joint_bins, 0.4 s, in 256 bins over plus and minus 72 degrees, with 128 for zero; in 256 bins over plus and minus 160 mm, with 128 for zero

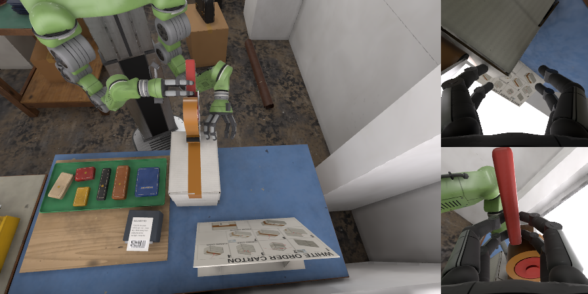R joints -28 -39 71 109 65 -71 35, 392 139 1147, 42 91 0, 60 -27 75, 15, tips 18 -18 146, 18 13 146, -18 16 146, -18 -15 146. L joints 17 -26 68 97 71 -114 -41, 542 197 988, 72 -36 -59, 1 86 -50, 85, tips 19 48 147, 18 -53 146, -18 -48 147, -18 48 147. Torso joints 600. Base. Camera 917 -41 1713, -40 26 -88, 46 89 5

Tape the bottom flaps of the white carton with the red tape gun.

111 120 120 141 107 140 121 0 128 128 128 128 128 128 128 128 128 128 127 129 128 128 128 128 128 128 128 138 128 128 128 128 130 128 128 128 128 128 128 128 128 128 128 128
